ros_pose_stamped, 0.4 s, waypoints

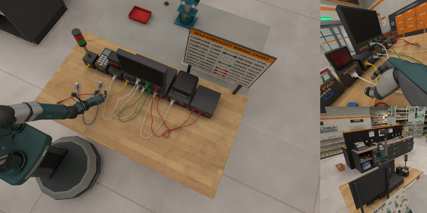R 256 586 915, -28 82 -50, 94 33 0, 15, tips 15 25 125, 15 68 126, 6 43 74. Base. Camera 830 265 2088, -15 31 -94, 90 43 0
pose: {position: {x: 0.2562, y: 0.5863, z: 0.9154}, orientation: {x: -0.503, y: -0.706, z: -0.289, w: 0.407}}
gripper: {position: 0.0154}
thumb: {thumb_x: 0.0151, thumb_y: 0.0255, thumb_z: 0.1247}
index: {index_x: 0.0152, index_y: 0.0682, index_z: 0.1256}
middle: {middle_x: 0.0064, middle_y: 0.0435, middle_z: 0.0741}
base: {forward: 0.0000, left: 0.0000, turn_left: 0.000}

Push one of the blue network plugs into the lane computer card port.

pose: {position: {x: 0.2270, y: 0.5864, z: 0.8984}, orientation: {x: -0.487, y: -0.717, z: -0.280, w: 0.413}}
gripper: {position: 0.0153}
thumb: {thumb_x: 0.0150, thumb_y: 0.0256, thumb_z: 0.1247}
index: {index_x: 0.0148, index_y: 0.0681, index_z: 0.1259}
middle: {middle_x: 0.0064, middle_y: 0.0436, middle_z: 0.0737}
